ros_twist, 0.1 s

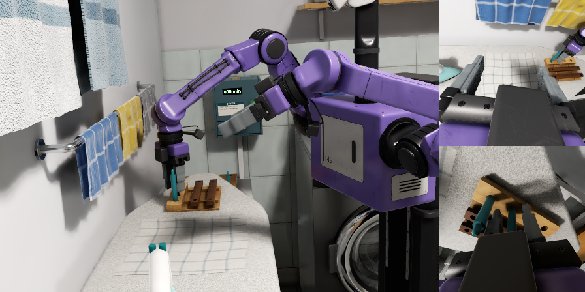R 541 -186 191, 0 1 -100, 37 -93 0, 36. L 500 191 420, 72 -51 -47, -57 -82 0, 94. Base. Camera 852 1120 612, -32 -92 -23, -94 34 -7

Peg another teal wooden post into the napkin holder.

right_twist: {linear: {x: 0.000, y: 0.000, z: 0.000}, angular: {x: 0.00, y: 0.00, z: 0.00}}
right_gripper: {position: 0.036}
left_twist: {linear: {x: 0.000, y: 0.000, z: 0.000}, angular: {x: 0.00, y: 0.00, z: 0.00}}
left_gripper: {position: 0.094}
cmd_vel: {linear: {x: 0.000, y: 0.000}, angular: {z: 0.00}}
